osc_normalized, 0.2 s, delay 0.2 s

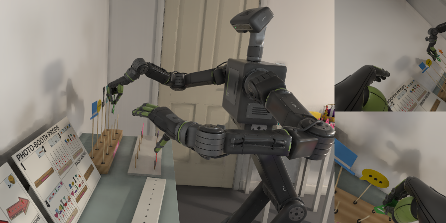R 630 -198 1044, 9 0 -100, 99 -12 9, 0, tips 15 40 124, 24 51 126, 6 52 125, -10 43 56, -22 42 51. L 446 423 1107, 55 -56 -62, -43 44 -79, 96, tips 15 12 123, 21 -106 124, 4 -106 125, -13 -107 122, -28 -104 102. Base. Camera 452 1234 1371, -6 -97 -24, -100 5 8

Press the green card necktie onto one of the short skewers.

[0.001, 0.001, -0.110, -0.006, 0.012, 0.014, 1.00, 0.000, 0.000, 0.000, 0.000, 0.000, 0.000, 0.000, 0.000, 0.000, 0.000, 0.000, 0.000, 0.000, 0.000, 0.000, 0.000, 0.000, 0.000, 0.000, 0.000, 0.000, -1.00, 0.000, 0.000, 0.000, 0.000, 0.000, 0.000, 0.000, 0.000, 0.000, 0.000, 0.000, 0.000, 0.000, 0.000, 0.000, 0.000, 0.000, 0.000]
